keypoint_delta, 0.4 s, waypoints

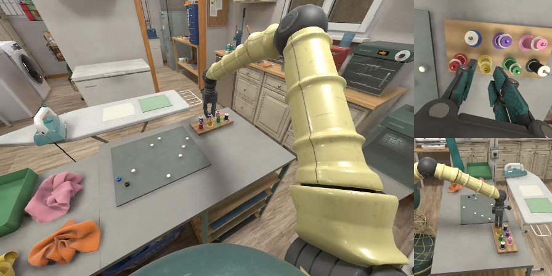R 16 499 830, 0 100 1, 95 0 32, 33. Base. Camera 625, 0 65 76, 100 0 0

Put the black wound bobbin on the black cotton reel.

R444481435500499500499499500 B500500500
